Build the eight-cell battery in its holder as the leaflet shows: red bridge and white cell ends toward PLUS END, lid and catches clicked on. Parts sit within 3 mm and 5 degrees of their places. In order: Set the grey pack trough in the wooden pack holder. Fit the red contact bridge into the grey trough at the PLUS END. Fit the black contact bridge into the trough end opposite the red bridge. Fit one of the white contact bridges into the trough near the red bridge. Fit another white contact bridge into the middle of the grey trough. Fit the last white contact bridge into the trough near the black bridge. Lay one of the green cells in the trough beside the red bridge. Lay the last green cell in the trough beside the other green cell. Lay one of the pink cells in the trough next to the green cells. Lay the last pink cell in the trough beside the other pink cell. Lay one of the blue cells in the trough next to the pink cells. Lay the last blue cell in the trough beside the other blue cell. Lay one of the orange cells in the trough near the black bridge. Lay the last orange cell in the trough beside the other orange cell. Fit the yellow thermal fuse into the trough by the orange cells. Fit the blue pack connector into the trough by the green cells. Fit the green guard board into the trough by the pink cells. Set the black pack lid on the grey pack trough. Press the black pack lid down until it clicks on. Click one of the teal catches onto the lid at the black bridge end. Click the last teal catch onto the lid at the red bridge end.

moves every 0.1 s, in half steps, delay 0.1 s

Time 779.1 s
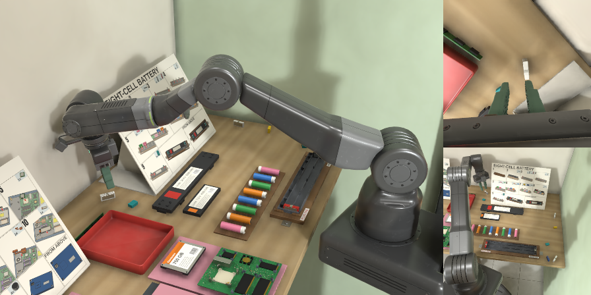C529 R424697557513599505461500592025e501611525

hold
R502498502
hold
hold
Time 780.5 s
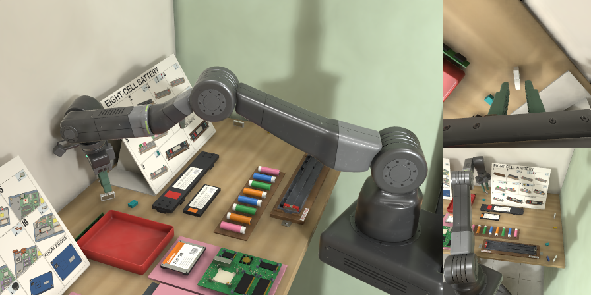C529 R422702560512599506458500591025e499617526

R502522500
R502514500
R504506502
hold
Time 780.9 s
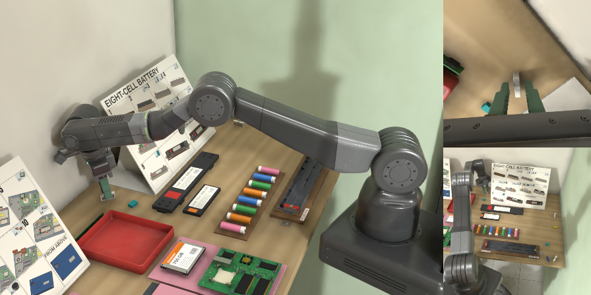C529 R422707560513599506458500591025e498620526

R502498500
R502498500500500500475
hold
R502498500
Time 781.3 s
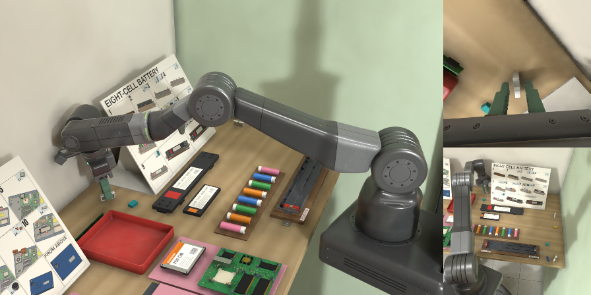C529 R422707560513599506458500591024e498620526

hold
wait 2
R504484500
R504468500
R508452495
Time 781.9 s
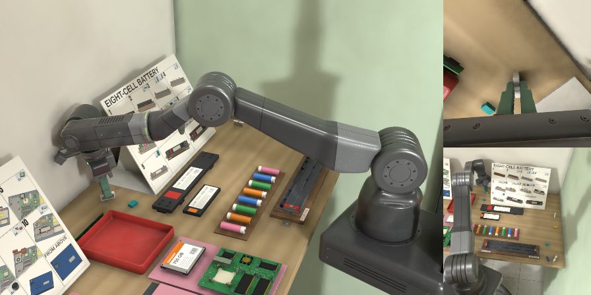C529 R422706560513599506458500591009e498619526

R515446491
R546450478500506500500
R579460465500514500500
R603470465500520500500
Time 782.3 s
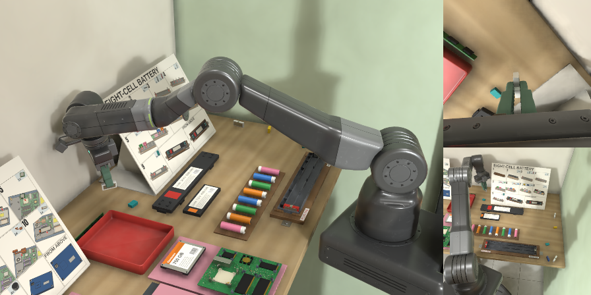C529 R427696557513599506460499592009e502607524

R616480470498524500500
R622488477498524498500
R623492483500526498500
R624496489500526498500
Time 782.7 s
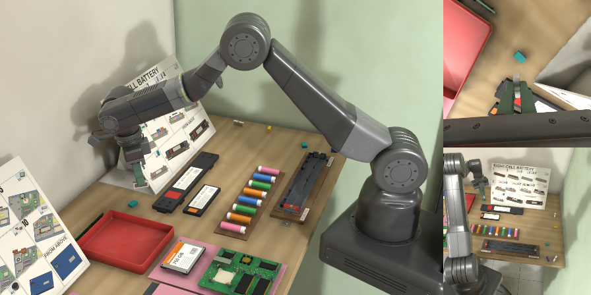C529 R451691550513599504476500597009e517583521

R624496493500526498500
R624498497500526500500
R622500499500524500500
R623500501498524498500
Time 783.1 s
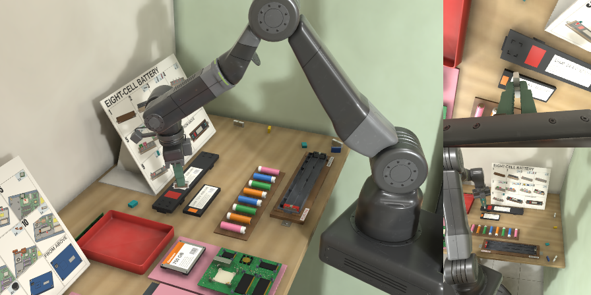C529 R478691548513599501496499600009e531569521

R623500503500524498500
R623502505500524500500
R623504507500524500500
R623504511500524498500
